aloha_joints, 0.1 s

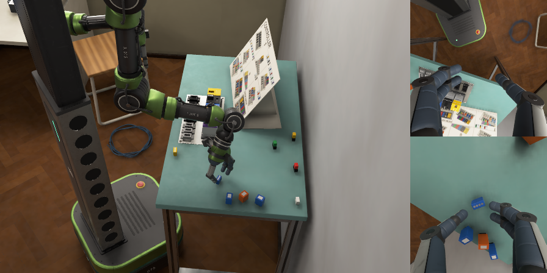R joints 36 -11 91 -32 -103 -50, 257 -425 52, 3 -5 -100, 97 23 2, 39, tips 0 -29 146, 12 27 147, -12 28 147. L joints -39 -31 130 -38 -105 -82, 257 154 200, 2 -7 -100, 40 91 -5, 61, tips 0 39 146, 12 -39 147, -12 -39 147. Torso joints 827. Base. Camera -328 -1217 1303, 37 57 -73, 84 -54 1
[-0.682, -0.537, 2.273, -0.655, -1.824, -1.427, 0.48, 0.000, 0.039, 0.146, 0.012, -0.039, 0.147, -0.012, -0.039, 0.147, 0.634, -0.189, 1.583, -0.550, -1.804, -0.864, 0.31, 0.000, -0.029, 0.146, 0.012, 0.027, 0.147, -0.012, 0.028, 0.147, 0.827, 0.000, 0.000, 0.000]

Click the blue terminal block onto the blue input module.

[-0.683, -0.537, 2.273, -0.655, -1.824, -1.427, 0.48, 0.000, 0.039, 0.145, 0.012, -0.038, 0.147, -0.012, -0.039, 0.147, 0.634, -0.171, 1.502, -0.541, -1.754, -0.824, 0.19, 0.000, -0.018, 0.143, 0.012, 0.019, 0.145, -0.012, 0.020, 0.145, 0.827, 0.000, 0.000, 0.000]
